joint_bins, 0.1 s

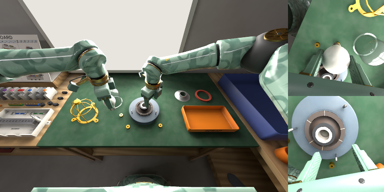R joints 111 13 -116 92 -102 80 2, 488 -41 110, 1 -2 -100, 75 -66 2, 68. L joints 106 42 -95 116 -119 105 150, 436 160 180, 1 0 -100, 94 34 1, 53. Torso joints 294. Base. Head 0 49. Camera 162 0 527, 66 0 -75, 0 -100 0

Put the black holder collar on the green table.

124 122 128 120 128 127 127 157 126 134 126 132 126 126 127 109 128 128 128 128 128 128
